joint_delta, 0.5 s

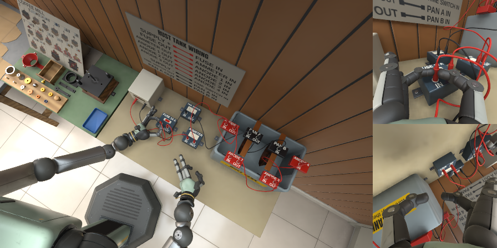R joints -40 14 36 123 -39 -23 -23, 392 -433 894, 80 1 -60, 31 84 43, 22, tips 0 -21 129, 23 100 131, 0 19 130, -23 103 129. L joints 23 -5 -65 43 19 25 118, 590 -198 828, 70 -71 0, -71 -70 -1, 5, tips 0 14 129, 23 -84 143, 0 -8 132, -23 -78 145. Torso joints 821. Base. Camera 313 -423 1969, 26 8 -96, 26 -96 -1

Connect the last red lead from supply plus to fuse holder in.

R500501501501499499502501t500500500i500503498m500500500r500500500 L498505500512496489497495t500485490i500496498m500523482r500500500 B500500500
